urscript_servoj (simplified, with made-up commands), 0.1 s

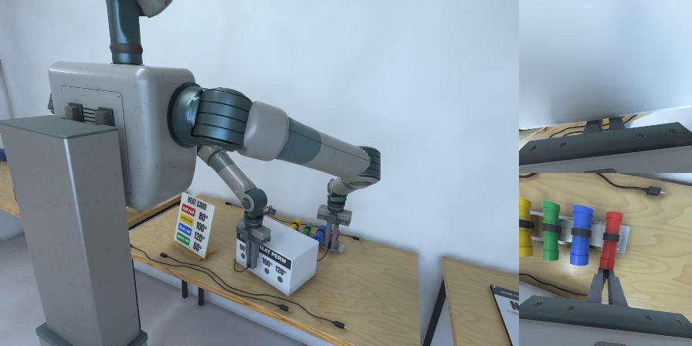R joints 68 38 -104 61 -93 58 -154, 674 -380 56, 0 0 -100, 1 -100 0, 11. L joints 69 -10 -120 88 -113 65 -88, 395 -157 56, 0 0 -100, -28 -96 0, 11. Torso joints 923. Base. Camera -421 -573 739, 85 42 -33, 46 -89 5
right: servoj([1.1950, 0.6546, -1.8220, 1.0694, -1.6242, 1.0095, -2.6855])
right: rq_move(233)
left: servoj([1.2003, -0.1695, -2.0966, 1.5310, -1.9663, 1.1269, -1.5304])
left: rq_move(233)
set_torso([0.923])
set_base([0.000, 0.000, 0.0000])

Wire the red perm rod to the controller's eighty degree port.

right: servoj([1.1957, 0.6581, -1.8235, 1.0795, -1.6300, 1.0041, -2.6773])
right: rq_move(254)
left: servoj([1.2020, -0.1670, -2.0975, 1.5406, -1.9685, 1.1300, -1.5231])
left: rq_move(255)
